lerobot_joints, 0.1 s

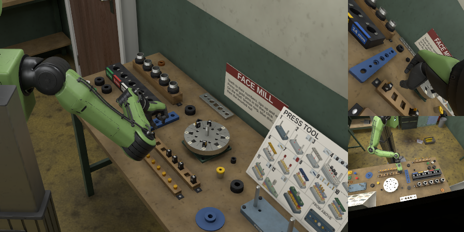R joints -18 47 114 -77 63, 382 -459 891, -4 -22 -97, 72 -68 13, 15, tips 15 26 125, 15 67 126, 6 43 74, -10 40 66. Torso joints 783. Base. Camera -1043 -579 2063, 78 3 -62, 4 -100 -1
{"j1.pos": -18.0, "j2.pos": 47.3, "j3.pos": 113.7, "j4.pos": -76.7, "j5.pos": 63.2, "grip.pos": 15, "thumb_x.pos": 15.1, "thumb_y.pos": 25.7, "thumb_z.pos": 124.6, "index_x.pos": 14.8, "index_y.pos": 67.5, "index_z.pos": 125.8, "middle_x.pos": 6.2, "middle_y.pos": 43.3, "middle_z.pos": 74.2, "ring_x.pos": -9.8, "ring_y.pos": 40.5, "ring_z.pos": 65.7, "t1.pos": 783.1, "forward.pos": 0.0, "left.pos": 0.0, "turn_left.pos": 0.0}

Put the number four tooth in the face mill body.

{"j1.pos": -12.5, "j2.pos": 40.7, "j3.pos": 113.1, "j4.pos": -88.1, "j5.pos": 63.3, "grip.pos": 16, "thumb_x.pos": 15.3, "thumb_y.pos": 26.0, "thumb_z.pos": 124.6, "index_x.pos": 14.7, "index_y.pos": 67.1, "index_z.pos": 125.7, "middle_x.pos": 6.1, "middle_y.pos": 43.6, "middle_z.pos": 73.6, "ring_x.pos": -9.8, "ring_y.pos": 40.5, "ring_z.pos": 65.8, "t1.pos": 783.2, "forward.pos": 0.0, "left.pos": 0.0, "turn_left.pos": 0.0}
